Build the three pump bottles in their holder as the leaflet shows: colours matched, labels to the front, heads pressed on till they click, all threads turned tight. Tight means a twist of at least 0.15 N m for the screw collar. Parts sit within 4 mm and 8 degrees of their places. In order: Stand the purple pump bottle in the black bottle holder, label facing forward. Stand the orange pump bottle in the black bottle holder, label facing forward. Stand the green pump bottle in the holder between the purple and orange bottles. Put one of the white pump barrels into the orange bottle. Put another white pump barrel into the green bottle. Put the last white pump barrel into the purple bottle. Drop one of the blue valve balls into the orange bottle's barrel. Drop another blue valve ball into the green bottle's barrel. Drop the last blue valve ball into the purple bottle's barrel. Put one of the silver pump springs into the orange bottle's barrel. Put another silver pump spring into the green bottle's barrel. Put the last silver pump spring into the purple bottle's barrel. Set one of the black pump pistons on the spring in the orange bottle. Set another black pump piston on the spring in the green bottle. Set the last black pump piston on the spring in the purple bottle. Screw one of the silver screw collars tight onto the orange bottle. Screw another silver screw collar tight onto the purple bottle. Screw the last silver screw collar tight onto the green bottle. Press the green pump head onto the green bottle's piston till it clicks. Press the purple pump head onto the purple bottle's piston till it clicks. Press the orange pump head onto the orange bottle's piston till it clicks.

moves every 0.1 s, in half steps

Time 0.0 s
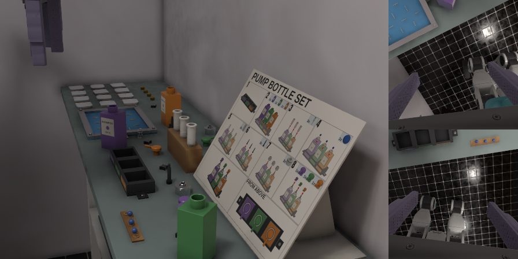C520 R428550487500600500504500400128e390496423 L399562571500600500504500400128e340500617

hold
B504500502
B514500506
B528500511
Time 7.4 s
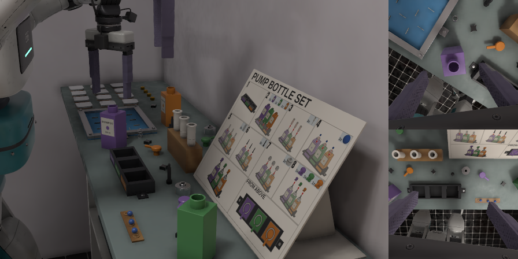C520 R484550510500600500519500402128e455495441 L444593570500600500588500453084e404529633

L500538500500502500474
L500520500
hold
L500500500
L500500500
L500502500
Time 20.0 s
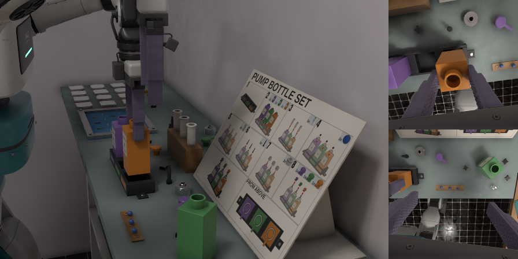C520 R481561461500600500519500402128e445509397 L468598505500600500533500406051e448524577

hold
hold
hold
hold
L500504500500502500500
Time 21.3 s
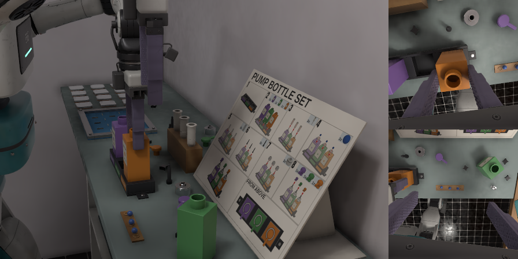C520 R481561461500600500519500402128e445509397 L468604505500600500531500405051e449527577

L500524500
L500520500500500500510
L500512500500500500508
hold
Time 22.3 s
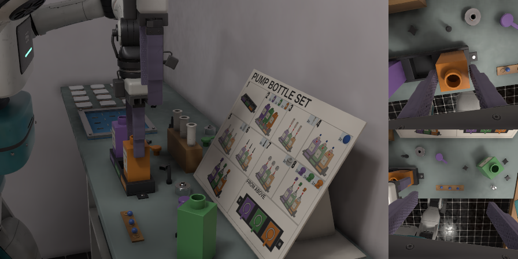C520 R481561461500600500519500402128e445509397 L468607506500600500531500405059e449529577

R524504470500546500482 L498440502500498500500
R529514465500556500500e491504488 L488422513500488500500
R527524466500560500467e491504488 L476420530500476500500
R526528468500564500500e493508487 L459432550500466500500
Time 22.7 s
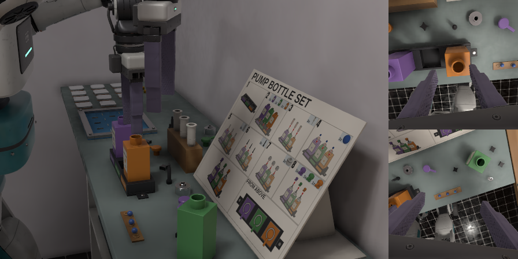C520 R487564454500600500479500402095e443510395 L465592509500600500540500408059e446521581

R526530468500564500485 L446448565500460500500
R525530472500562498500 L440458572500456500500
R523530473498562498489 L438462573500454502500e448466574
R519530473500564500500 L436468575500452502500e442470572
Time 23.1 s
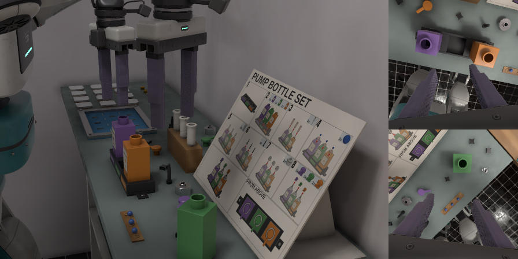C520 R492571448500600500435500424068e443512392 L453581524501600500567499426059e436513597

R519532475500564500500 L436472575500452502500e438478573
R519532475500562500500 L437476577500452502500e434488573
R519534475500562500500e504520491 L437480577500454502500e427492571
R520536477500564498500e504524491 L438484575500458502500e424500567
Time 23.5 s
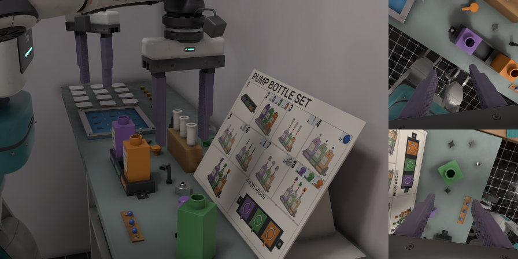C520 R497578442500600500407500463068e443515390 L439576540501600499589499455059e421509614

R520536477500564498500e505520493 L441490570500464502500e427508561
R518538478500564500500e506526491 L454502553500474502500
R516542480500564500500 L469510535500484502500
R516548480500562500500 L485508517503492503500
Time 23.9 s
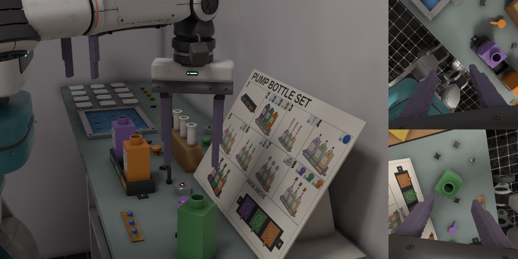C520 R500587438500600500401500511068e444521389 L428576552501600499597499474059e407512625

R515550483500560498500e504530491
R510546490500548498500e507532492 L500500500
R503536495500534500500e503518495 L500500500500500500500
R500518498500518500500e500504498
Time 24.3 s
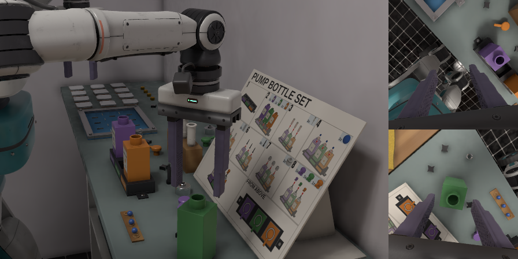C520 R503596435500600500411500547068e445526387 L428576553500600500597500475059e407512625

hold
R500500500
hold
R500502500
R502514502
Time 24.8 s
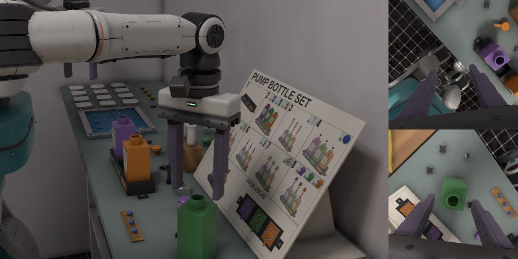C520 R503597435500600500413500549068e445526387 L428576553500600500597500475059e407512625

R503530503
R503538503
R500540502
R500536500
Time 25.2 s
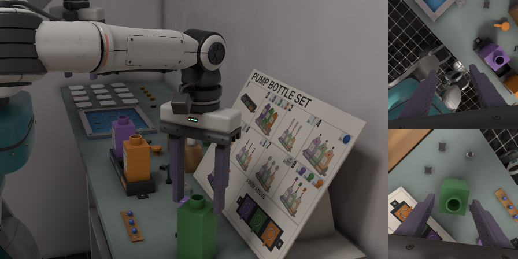C520 R503605435500600500412500548068e446528388 L428576553500600500597500475059e407512625

R500526498
R500514500
hold
hold
R500500500500500500477
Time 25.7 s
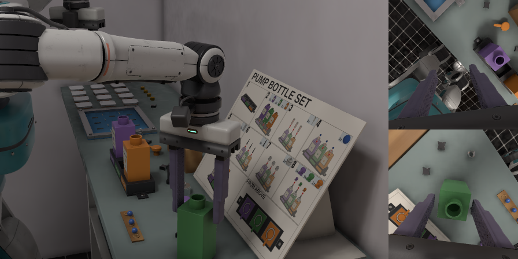C520 R503608435500600500412500548068e447529387 L428576553500600500597500475059e407512625

hold
hold
hold
hold
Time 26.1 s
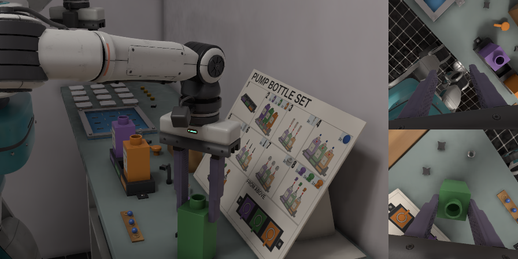C520 R503609435500600500412500548051e447529387 L428576553500600500597500475059e407512625

hold
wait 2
R495472513500488500500
R486444530500474500500
R476432552500462500500e503468514
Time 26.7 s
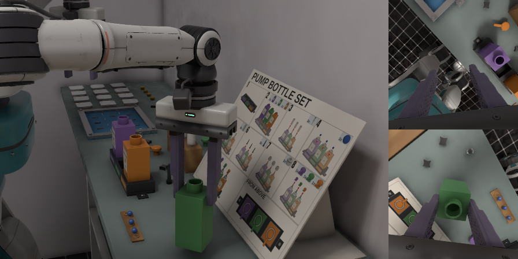C520 R501601440500600500407500536051e446528388 L428576553500600500597500475059e407512625

R468436570500454500500e511464524
R462440582500448500500e517464531
R461444584500444502500
R459448586500442502500
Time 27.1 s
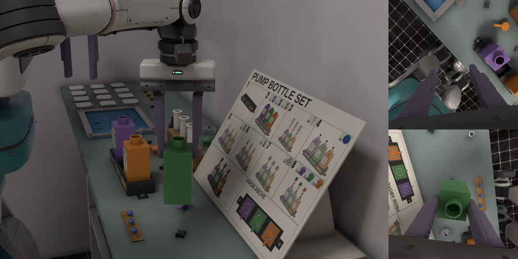C520 R493587458500600500400500496051e450520394 L428576553500600500597500475059e407512625

R460454590500440502500
R458458591500440502500
R458460591502438502500e522466557
R456462593502436500500
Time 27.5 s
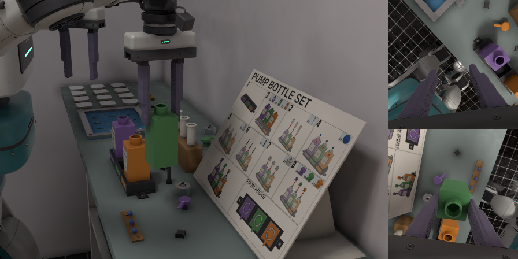C520 R483578478500600500413500451051e455513406 L428576553500600500597500475059e407512625

R457462595502436500500
R457468595500438500500
R457472595500438502500
R457478595500438502500e517484580
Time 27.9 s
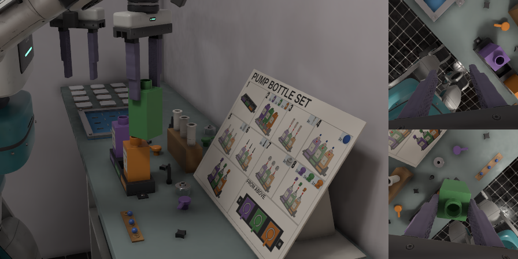C520 R473571499500600499446499416051e461508423 L428576553500600500597500475059e407512625

R455484595502438500500e512484583
R455494597502440500500e512494587
R456512593502440500500e514506587
R468546572502442500500e519524568
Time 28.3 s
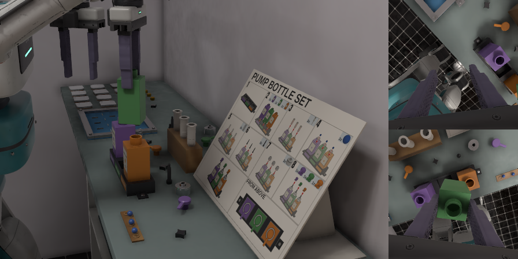C520 R464572519500600500490500400051e463506442 L428576553500600500597500475059e407512625

R481576545502446500500e523540542
R492594520500450502500e525548521
R497596505500456502500
R500578500500468500500
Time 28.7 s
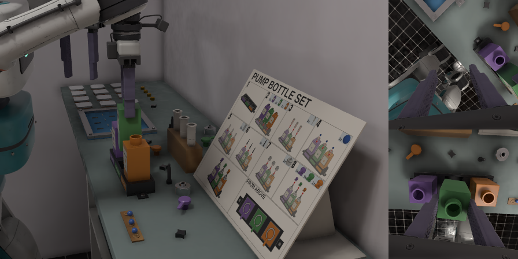C520 R462590523499600500523500403051e469516449 L428576553500600500597500475059e407512625

R500554500502480498500
R500532498500490500500
R500516498
R502504500500500500500
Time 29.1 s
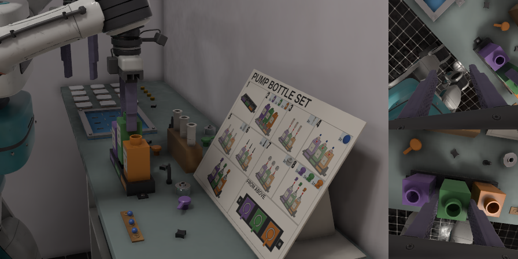C520 R462598523500600500533500405051e470521449 L428576553500600500597500475059e407512625

hold
R500500500
R500500500
hold
R500504498
R498510498
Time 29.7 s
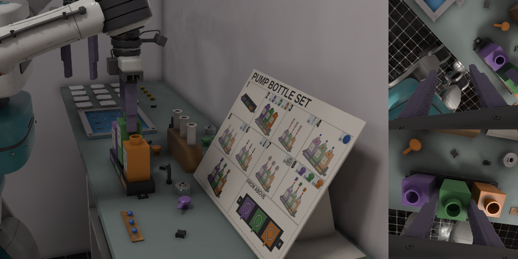C520 R462599523500600500533500405051e470521449 L428576553500600500597500475059e407512625

R498514500500502500500
R500516500
R500510500
hold
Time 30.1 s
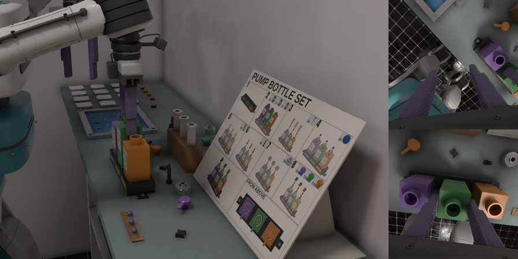C520 R462601523500600500532500405051e471522450 L428576553500600500597500475059e407512625

hold
R500498500
R500490500
R498490500
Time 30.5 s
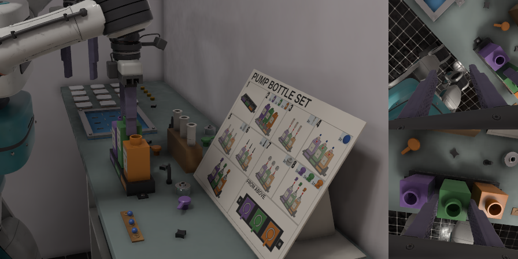C520 R462601523500600500532500405051e471522449 L428576553500600500597500475059e407512625

hold
R500506498500498500500
R500510498
R500508500
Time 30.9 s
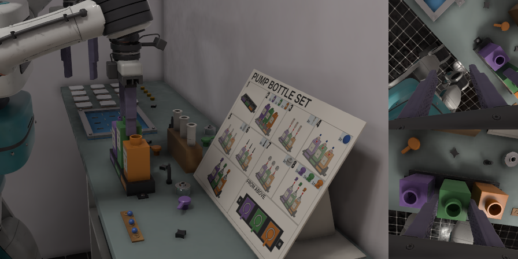C520 R462601523500600500533500405051e471522449 L428576553500600500597500475059e407512625

hold
hold
R498500500
R498496500500502500500
hold
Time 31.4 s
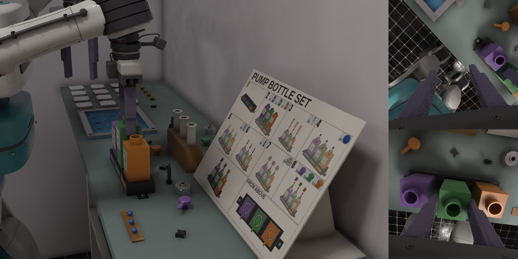C520 R461601523500600500532500405051e471522449 L428576553500600500597500475059e407512625

hold
R500504500
R500508502
hold
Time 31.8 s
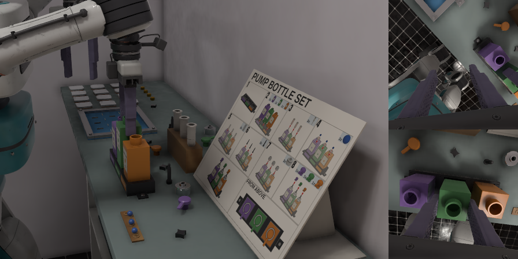C520 R461601523500600500532500405051e471522449 L428576553500600500597500475059e407512625

R500506500
hold
hold
R500500500
R500496500500498498500
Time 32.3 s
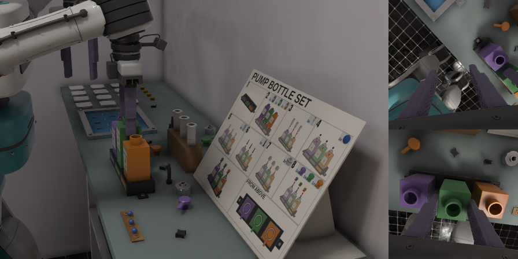C520 R461601523500600500532500405051e471522449 L428576553500600500597500475059e407512625

hold
R500498502
R500504502
R500508500
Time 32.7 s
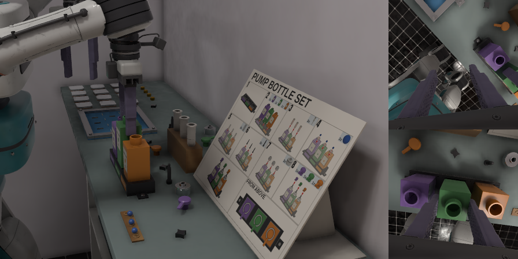C520 R461601523500600500533500405051e471522450 L428576553500600500597500475059e407512625

R500506500
R500506500
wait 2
R500500500
R500496500
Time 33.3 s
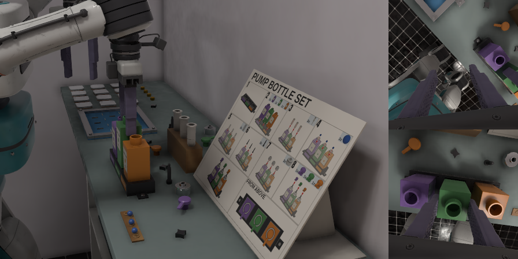C520 R462601523500600500533500405051e471522450 L428576553500600500597500475059e407512625

R502494498
hold
R502504498
R500510500
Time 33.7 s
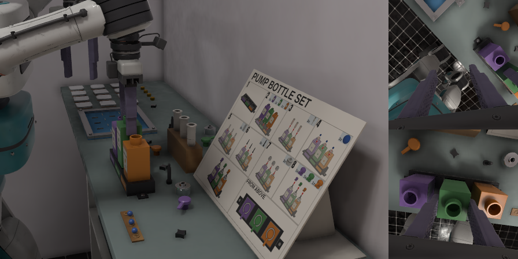C520 R462601523500600500533500405051e471522449 L428576553500600500597500475059e407512625

R500508500
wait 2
R500500500
R500496500
hold
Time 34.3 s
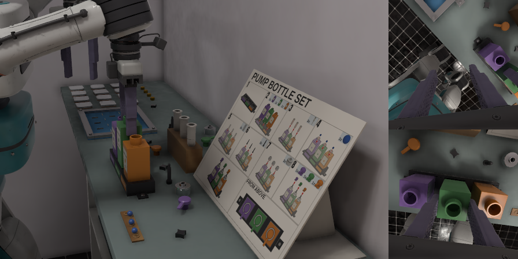C520 R462601523500600500533500405051e471522449 L428576553500600500597500475059e407512625

R498496500
R498504500
R498510500
hold
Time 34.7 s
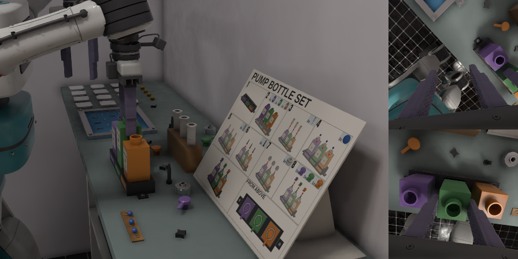C520 R462601523500600500533500405052e471522449 L428576553500600500597500475059e407512625

hold
R500500500
R500496500
hold
R503498503
R503504503
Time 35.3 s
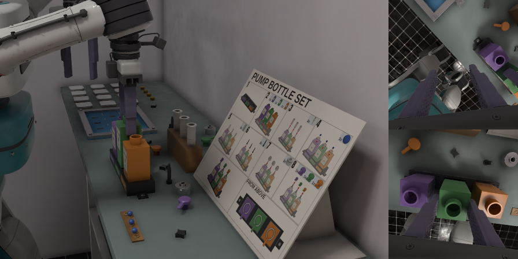C520 R462601523500600500533500405051e471522450 L428576553500600500597500475059e407512625

R500508502e499498504
R500506500e498496500
hold
hold
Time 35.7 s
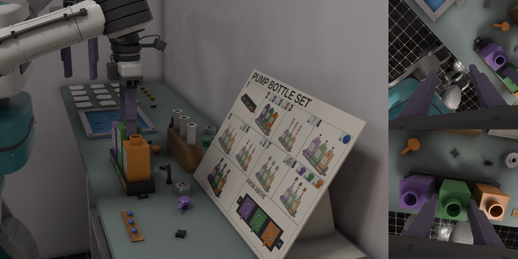C520 R462602523500600500533500405051e471522450 L428576553500600500597500475059e407513625

hold
R500512500
R500522500
R500526500
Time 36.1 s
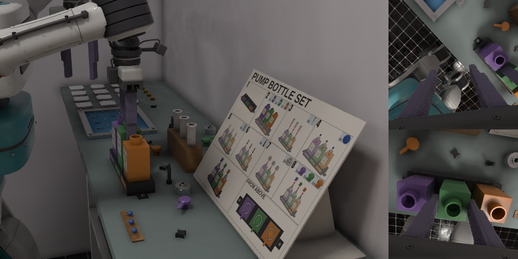C520 R462604523500600500533500405051e471523450 L428576553500600500597500475059e407512625

R500520500500500500510
R498512500500500500508
hold
hold
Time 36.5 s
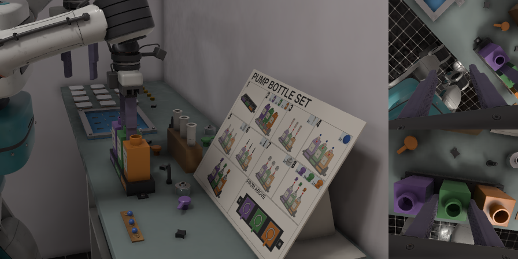C520 R462607523500600500533500405060e472525451 L428576553500600500597500475059e407512625

hold
hold
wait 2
R500474500
R504446499500504500497
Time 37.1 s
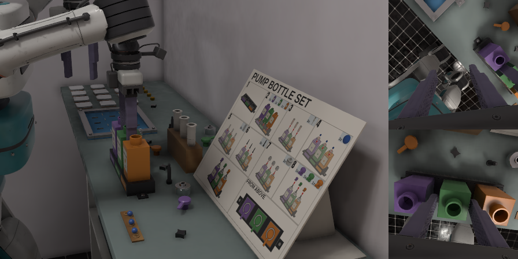C520 R462605523500600500533500405059e471524450 L428576553500600500597500475059e407512625

R519436504500518500500 L500500500
R539442510500532500500
R556462515500544500500
R565482519500554500481e496490517
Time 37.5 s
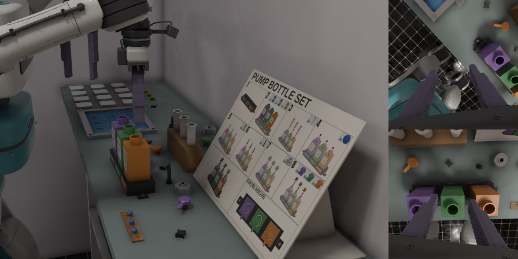C520 R469593525500600500511500401056e470519451 L428576553500600500597500475059e407513625

R567494518500558500500e497494523
R567498518500558500500e497500525
R567502518500558500500
R567506518500558498500
